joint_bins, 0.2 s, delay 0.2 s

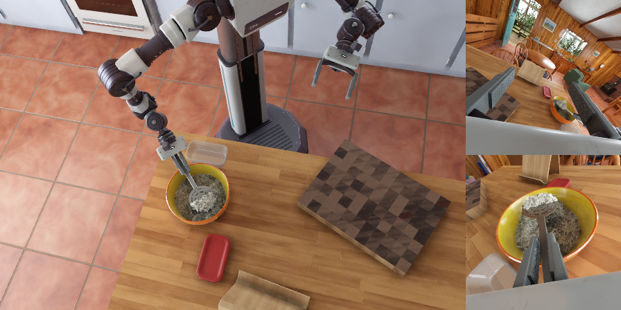R joints 26 84 -118 102 65 -10 -105, 344 -508 102, 88 0 -48, 0 -100 0, 15. L joints 30 29 -18 137 -50 -31 -91, 502 4 429, 63 -78 -7, -74 -62 25, 104. Torso joints 932. Camera 1129 -603 1679, -43 16 -89, 51 85 -9

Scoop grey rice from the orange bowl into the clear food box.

125 126 127 128 135 126 125 0 128 128 128 128 128 128 128 255 128
